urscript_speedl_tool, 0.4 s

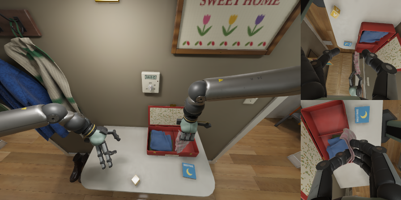R 193 509 302, 6 100 -1, -16 0 -99, 0, tips 0 -7 142, 23 7 145, 0 11 146, -23 9 145. L -186 531 260, 57 82 -3, 5 0 100, 49, tips 0 34 145, 23 -103 129, 0 -32 147, -23 -102 129. Base. Camera 824, 0 64 77, 100 0 0

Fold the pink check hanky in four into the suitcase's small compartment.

speedl(in_tool([0.083, -0.071, 0.050, 0.01, -0.03, 0.29]), a=5) # right
rq_move(255) # right
set_thumb([0.000, 0.000, 0.000]) # right
set_index([0.000, 0.000, 0.000]) # right
set_middle([0.000, 0.000, 0.000]) # right
set_ring([0.000, 0.000, 0.000]) # right
speedl(in_tool([0.000, 0.000, 0.000, 0.00, 0.00, 0.00]), a=5) # left
rq_move(155) # left
set_thumb([0.000, 0.000, 0.000]) # left
set_index([0.000, 0.000, 0.000]) # left
set_middle([0.000, 0.000, 0.000]) # left
set_ring([0.000, 0.000, 0.000]) # left
set_base([0.000, 0.000, 0.000])
